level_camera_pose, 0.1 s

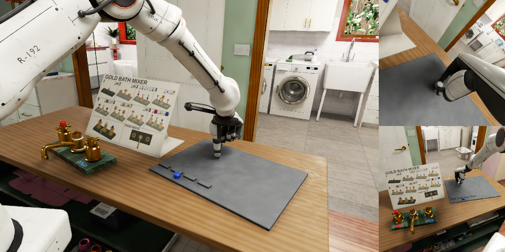R 119 430 846, 0 100 1, 25 -1 97, 5, tips 21 48 177, 22 85 178, 9 62 97, -14 58 86, -30 58 78. Base. Camera 464, 1 36 93, 100 -2 0
R530607462500600501525499597005t500500500i500500500m500500500r500500500l500500500 B500500500

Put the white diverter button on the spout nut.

R528602461500600501525499597000t501510497i501491497m500500497r500501497l500500498
